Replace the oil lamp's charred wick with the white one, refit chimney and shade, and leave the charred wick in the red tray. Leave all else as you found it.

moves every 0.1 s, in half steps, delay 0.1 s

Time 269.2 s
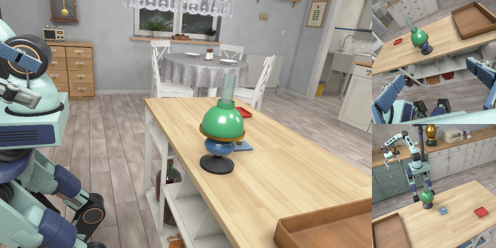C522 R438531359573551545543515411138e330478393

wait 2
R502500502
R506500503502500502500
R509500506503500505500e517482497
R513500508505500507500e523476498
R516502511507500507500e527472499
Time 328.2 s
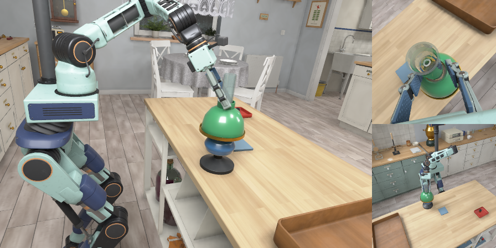C522 R537556448557581488480500402057e458488535

hold
hold
R500502500500500500516
hold
hold
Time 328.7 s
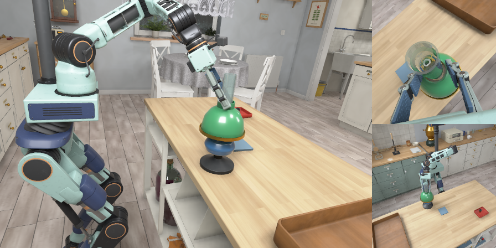C522 R537556448557581488480500402067e458488535

hold
hold
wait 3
R485476503500500500540
R468452508500500500540e469482513
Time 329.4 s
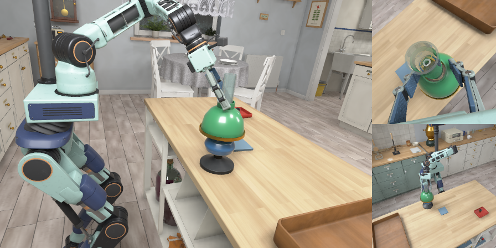C522 R536555448557581488480500402074e457487535

R455430510500500500540e458476517
R455420510500500500540e457474514
R456412508500500500540e455474512
R458412509500500500529e460476509
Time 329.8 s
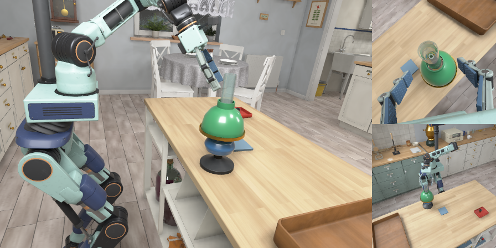C522 R526538451558581488480500402123e447481538

R460416509e464480506
R462422507e471482503
R470438507
R481458505
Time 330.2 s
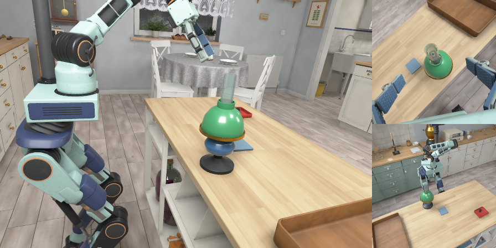C522 R518522452558581488480500402138e441478539

R491480502
hold
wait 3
R500498500
hold
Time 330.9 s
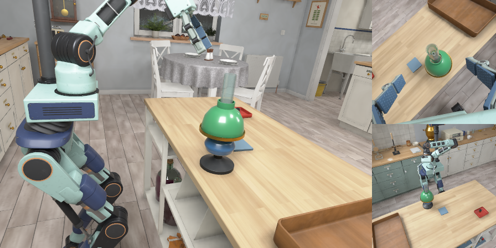C522 R517519452557581488480500402138e440477539

hold
hold
hold
hold
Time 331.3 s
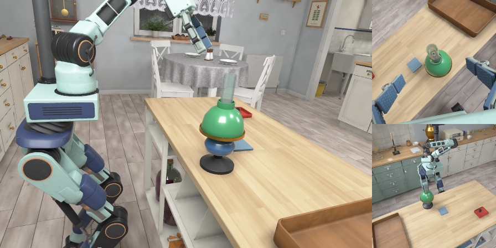C522 R517519452557581488480500402138e440477539

hold
hold
hold
hold
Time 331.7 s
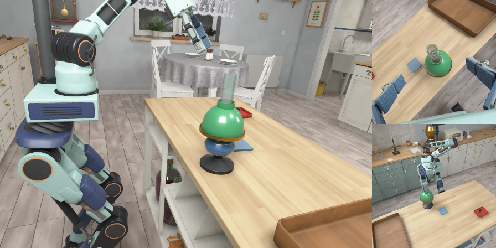C522 R517519452557581488480500402138e440477539

done
